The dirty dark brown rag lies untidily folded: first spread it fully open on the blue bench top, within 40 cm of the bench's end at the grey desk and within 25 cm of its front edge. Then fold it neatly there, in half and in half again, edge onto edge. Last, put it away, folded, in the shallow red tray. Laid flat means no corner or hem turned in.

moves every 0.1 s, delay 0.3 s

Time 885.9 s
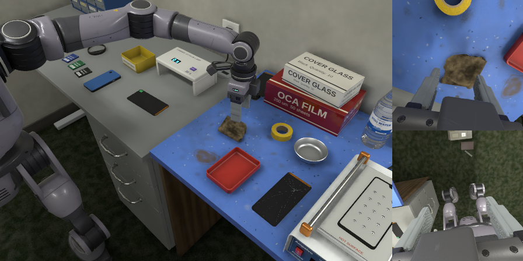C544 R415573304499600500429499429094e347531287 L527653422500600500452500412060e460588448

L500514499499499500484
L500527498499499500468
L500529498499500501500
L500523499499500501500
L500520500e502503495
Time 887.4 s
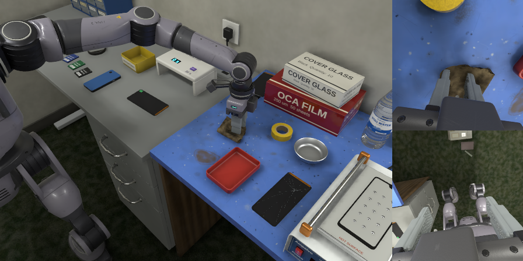C544 R415573304499600500429500429094e347531287 L525667419499600497450497413028e461592445

L481504478500509501500
L481504477501508500500
L481503477501508500500
L481503478500508501500
L482502480500508501500
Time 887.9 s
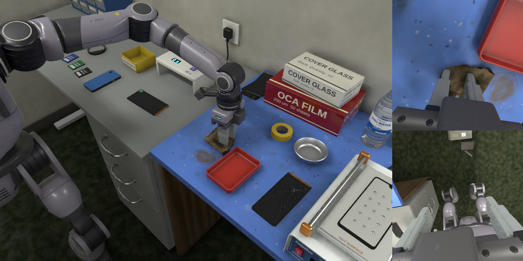C544 R415573304499600500429499429094e347531287 L516667409499600497439497421028e460590449

L488502487
L495502495501502500500
hold
hold
L500503500500500500490
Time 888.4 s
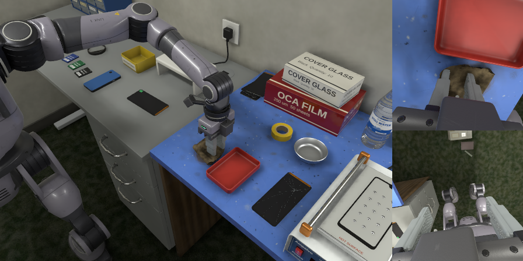C544 R415573304499600500429499429094e347531287 L507667399498600498429497429028e459590449

L500503500500500500490
L499502500500500500490
L499502500500500500490
L500503501501500500491
L500503501501500500491
L500502501501500500491
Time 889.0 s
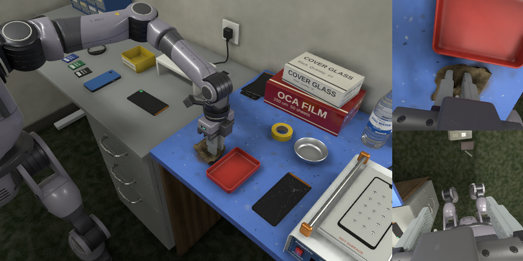C544 R415573304499600500429499429094e347531287 L507667399498600498429497430018e459590449

L500503501500500500495
hold
hold
hold
hold
hold
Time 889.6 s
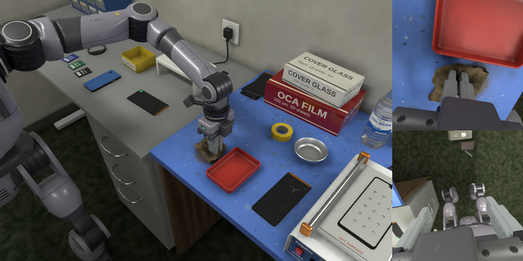C544 R415573304499600500429500429094e347531287 L507667399498600497429497430008e459590449

hold
L499493500505500496500
L498484499508500492500
L496480497509500491500
L494482495508500491500
L493484493508500491500
L492484492509500491500
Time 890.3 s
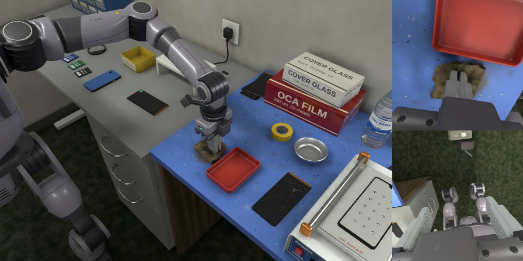C544 R415573304499600500429499429094e347531287 L506664398504600503429505430004e459590450

L490486491509500492500
L489490490508500492500
L487497488508500491500e508501487
L484504485509500491500
L484509484509500491500
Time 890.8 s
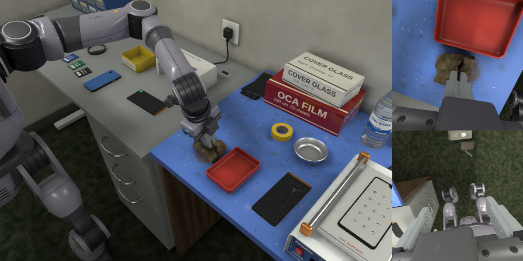C544 R415573304499600500429499429094e347531287 L502655395520596518431527432004e460589449

L484513486508500492500
L486515488508500492500
L490515490508499491500
L493511493508499491500
L496506497508500492500
